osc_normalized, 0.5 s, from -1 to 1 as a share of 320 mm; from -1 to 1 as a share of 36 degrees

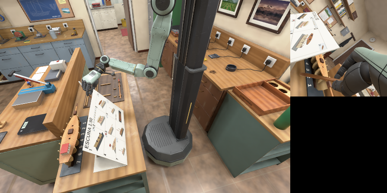R 612 -51 204, 48 19 -85, 54 70 46, 0, tips 19 44 149, 22 66 150, 8 55 76, -14 52 68. Base. Camera 373 736 796, -15 -72 -68, -96 27 -7

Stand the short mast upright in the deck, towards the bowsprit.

[0.229, 0.274, 0.081, -0.396, -0.544, 0.497, 0.99, 0.000, 0.000, 0.000, 0.000, 0.000, 0.000, 0.000, 0.000, 0.000, 0.000, 0.000, 0.000, 0.000, 0.000, 0.000]
